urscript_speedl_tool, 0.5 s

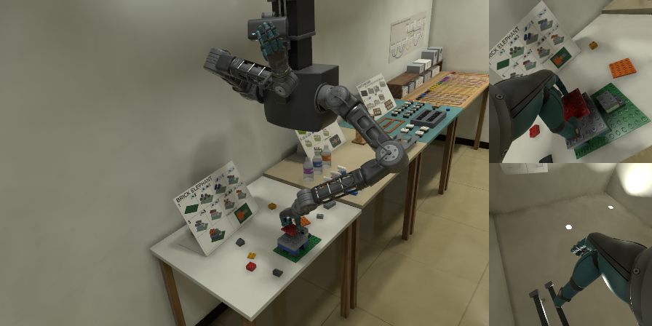R 36 161 1270, -38 -91 20, 10 -25 -96, 96, tips 15 -12 123, 21 106 124, 4 106 125, -13 107 122. L 101 998 1326, 0 100 0, 69 0 -72, 33, tips 14 -13 110, 16 -79 109, 6 -45 63, -10 -43 56. Base. Camera 1862, -5 44 90, 99 11 0

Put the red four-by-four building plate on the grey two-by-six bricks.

speedl(in_tool([0.000, 0.000, 0.000, 0.00, 0.00, 0.00]), a=5) # right
rq_move(0) # right
set_thumb([0.000, 0.000, 0.000]) # right
set_index([0.000, 0.000, 0.000]) # right
set_middle([0.000, 0.000, 0.000]) # right
set_ring([0.000, 0.000, 0.000]) # right
speedl(in_tool([-0.040, 0.018, 0.039, 0.00, 0.00, -0.09]), a=5) # left
rq_move(207) # left
set_thumb([0.000, 0.000, 0.000]) # left
set_index([0.000, 0.000, 0.000]) # left
set_middle([0.000, 0.000, 0.000]) # left
set_ring([0.000, 0.000, 0.000]) # left
set_base([0.000, 0.000, 0.000])
